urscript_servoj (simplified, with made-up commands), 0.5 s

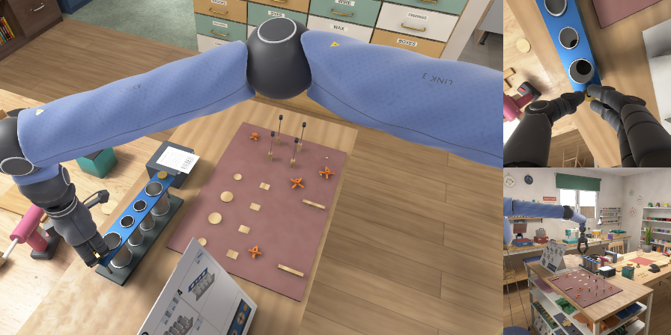R joints 86 -3 -103 58 -77 2 -21, 877 172 155, 1 0 -100, -99 13 -1, 6, tips 0 -15 176, 15 10 176, -15 16 179. Torso joints 922. Base. Camera 366 212 909, 41 -49 -77, -75 -66 2
servoj([1.4988, -0.0504, -1.7943, 1.0081, -1.3358, 0.0415, -0.3713])
rq_move(245)
set_thumb([0.000, -0.015, 0.176])
set_index([0.015, 0.010, 0.176])
set_middle([-0.015, 0.016, 0.179])
set_torso([0.922])
set_base([0.000, 0.000, 0.0000])

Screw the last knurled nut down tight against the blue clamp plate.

servoj([1.4196, -0.0350, -1.6330, 0.9815, -1.4303, -0.1033, 0.5794])
rq_move(233)
set_thumb([0.000, -0.015, 0.177])
set_index([0.015, 0.030, 0.183])
set_middle([-0.015, 0.010, 0.177])
set_torso([0.920])
set_base([0.000, 0.000, -0.0001])
